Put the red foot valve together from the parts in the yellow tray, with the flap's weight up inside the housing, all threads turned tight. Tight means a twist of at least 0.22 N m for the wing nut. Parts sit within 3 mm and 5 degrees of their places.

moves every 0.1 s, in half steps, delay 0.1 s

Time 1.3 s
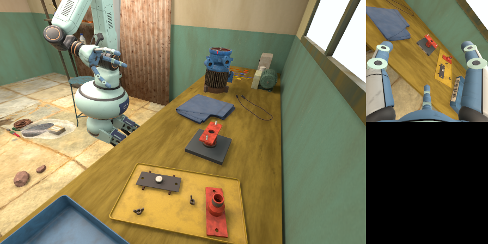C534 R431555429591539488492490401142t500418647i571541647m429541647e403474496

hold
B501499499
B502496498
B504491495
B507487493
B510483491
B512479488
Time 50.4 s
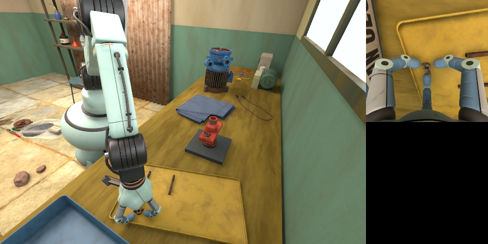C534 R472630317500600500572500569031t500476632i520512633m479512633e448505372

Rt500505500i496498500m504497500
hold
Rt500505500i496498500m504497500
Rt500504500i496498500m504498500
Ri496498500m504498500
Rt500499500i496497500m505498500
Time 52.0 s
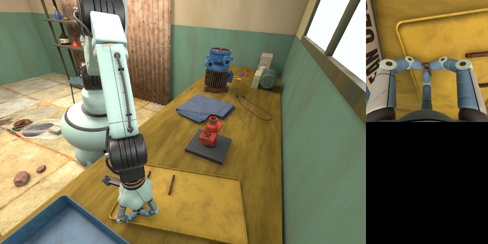C534 R472630317500600500572500569012t500483632i513507632m489506631e448505372

R500496500
R500490500
R500476500
R502462501
R511446507496502499500
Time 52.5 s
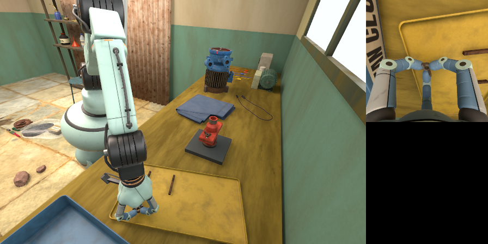C534 R472627317500600500572500569012t500484632i512507632m489506631e448504373

R517432516491502497500
R530422529484504494500
R540418542478506490500
R545418551477506486500
R543420558478508484500
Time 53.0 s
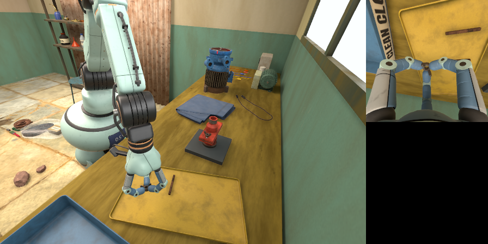C534 R479607324506599486575505566012t500484632i512507632m489506631e444491388

R543426564480508481500
R544432568483506478500
R547440573489506478500
R550450577493506477500
R554460582497506478500
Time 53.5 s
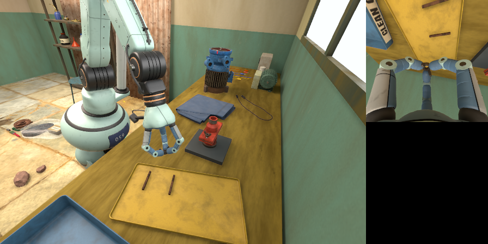C534 R492589342522593469580501560012t500484632i512507632m489506631e434478411

R557470583504506478500t500504497i494497496m505498497
R561482584511506480500
R563490585514506483500
R566498587517506488500
R565502585520506492500
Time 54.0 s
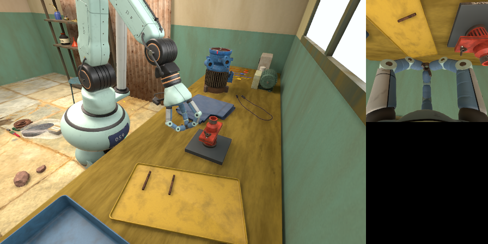C534 R508582364536589472582484554012t500484631i512507632m489506631e428475420

R569504583525506499500
R571506581526506505500
R572508578526506511500
R569508577526506517500
R567508576524506524500
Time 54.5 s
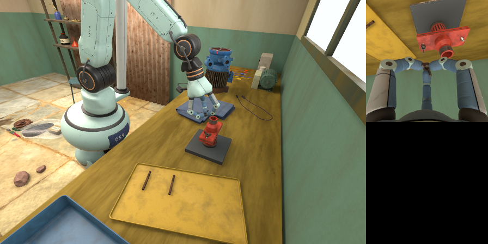C534 R526584387531594489587476544012t500484631i512507632m489506631e436478418

R561508571521508529500
R552508568518508530500
R543512564515506529500
R533530553511504524500
R521548535507502517500
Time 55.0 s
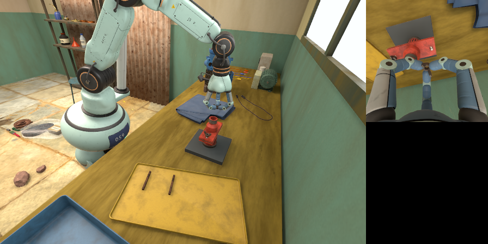C534 R540586406505600504593494535012t500484631i512507632m489506631e457488417

R510546518503502510500
R502534508
R499518502
hold
hold
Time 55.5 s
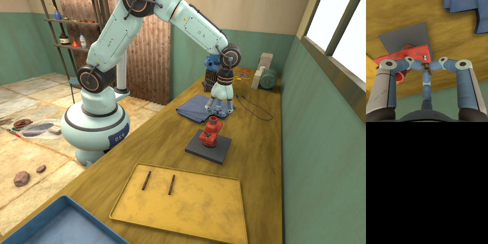C534 R541595409498600505594500534012t500484631i512507632m489506631e466494417

Rt500504497i495496497m506499497
hold
hold
R501508498
R501518496499498502500
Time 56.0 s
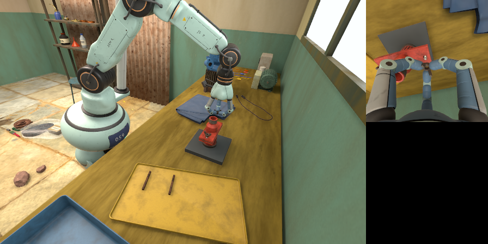C534 R541595409499600505594499534012t500484631i513507632m490506631e466494417

R501524496499498504500
R501526498499498504500
R499526498
R500522500
R500518500
